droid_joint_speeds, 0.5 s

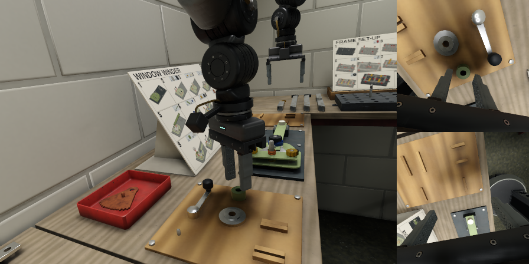R joints 122 42 -125 114 -69 17 -124, 484 -323 1033, 0 0 -100, -98 -20 0, 100. L joints 105 27 -125 125 -59 -4 -114, 420 210 909, 0 0 -100, 89 -45 0, 38. Torso joints 756. Base. Camera 236 549 1126, 59 -75 -29, -80 -59 -11

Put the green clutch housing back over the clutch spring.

[0.00, 0.00, 0.00, 0.00, 0.00, 0.00, 0.00, 0.09, -0.06, -0.01, -0.01, -0.03, 0.01, -0.04, -0.03, 0.65, 0.000, 0.000, 0.000, 0.000]
